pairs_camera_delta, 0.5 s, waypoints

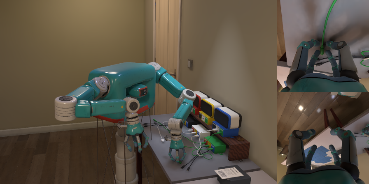R -3 267 1271, 15 97 19, 95 -20 22, 55, tips 0 -34 123, 34 0 123, 0 34 123, -34 0 123. L 229 394 1545, 9 98 18, 14 -20 97, 26, tips 0 20 123, 20 0 124, 0 -20 123, -20 0 123. Base. Camera 816, -1 -96 -27

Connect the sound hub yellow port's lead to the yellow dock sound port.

R: position x=+0 y=+0 z=+0 thumb thumb_x=+0 thumb_y=-1 thumb_z=+0 index index_x=+0 index_y=+0 index_z=+0 middle middle_x=+0 middle_y=+0 middle_z=+0 ring ring_x=+0 ring_y=+0 ring_z=+0 | L: position x=+0 y=+4 z=+1 rotation rx=+0.2 ry=-0.3 rz=-0.2 grip=-1 thumb thumb_x=+0 thumb_y=-1 thumb_z=+0 index index_x=+0 index_y=+0 index_z=-1 middle middle_x=+0 middle_y=+0 middle_z=+0 ring ring_x=+0 ring_y=+0 ring_z=+0 | base forward=+0 left=+0 turn_left=+0.0
